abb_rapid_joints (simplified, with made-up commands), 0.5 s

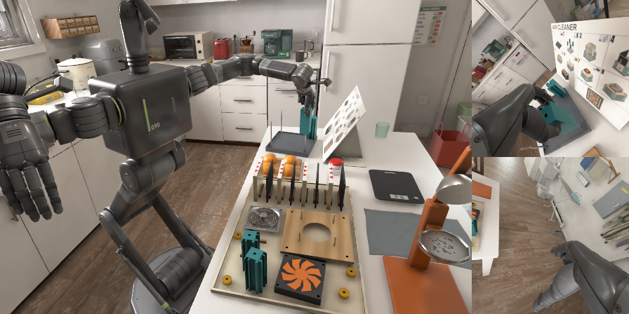R joints 90 108 -50 128 90 -92 41, 274 -455 1160, 0 0 -100, 94 -35 0, 96, tips 15 -12 123, 21 106 124, 4 106 125, -13 107 122, -28 104 102. L joints 120 89 -121 99 55 -101 107, 338 621 978, -3 1 -100, 17 -99 -1, 34, tips 15 -20 124, 24 -72 126, 6 -67 125, -10 -43 56, -22 -42 51. Torso joints 305. Base. Camera 818 -611 1452, -52 71 -47, 82 57 -6
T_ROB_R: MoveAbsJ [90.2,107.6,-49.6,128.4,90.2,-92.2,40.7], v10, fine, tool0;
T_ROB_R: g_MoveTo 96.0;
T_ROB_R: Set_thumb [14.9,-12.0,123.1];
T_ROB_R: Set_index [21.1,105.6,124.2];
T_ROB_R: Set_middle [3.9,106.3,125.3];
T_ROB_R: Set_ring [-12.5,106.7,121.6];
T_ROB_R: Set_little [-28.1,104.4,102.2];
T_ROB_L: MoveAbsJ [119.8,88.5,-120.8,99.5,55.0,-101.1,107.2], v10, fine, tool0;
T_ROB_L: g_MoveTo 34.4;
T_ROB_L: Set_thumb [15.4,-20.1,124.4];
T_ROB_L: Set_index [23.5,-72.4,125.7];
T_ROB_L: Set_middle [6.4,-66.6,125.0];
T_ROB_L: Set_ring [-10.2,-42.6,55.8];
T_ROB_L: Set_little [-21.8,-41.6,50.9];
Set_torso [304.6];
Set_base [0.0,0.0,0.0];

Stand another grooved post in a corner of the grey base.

T_ROB_L: MoveAbsJ [109.9,86.3,-125.1,97.4,54.5,-89.5,115.4], v200, fine, tool0;
T_ROB_L: g_MoveTo 19.7;
T_ROB_L: Set_thumb [17.9,-39.6,120.3];
T_ROB_L: Set_index [22.1,-59.8,122.7];
T_ROB_L: Set_middle [6.1,-62.4,123.0];
T_ROB_L: Set_ring [-10.5,-42.5,55.9];
T_ROB_L: Set_little [-21.4,-41.6,50.9];
Set_base [0.0,0.2,0.0];
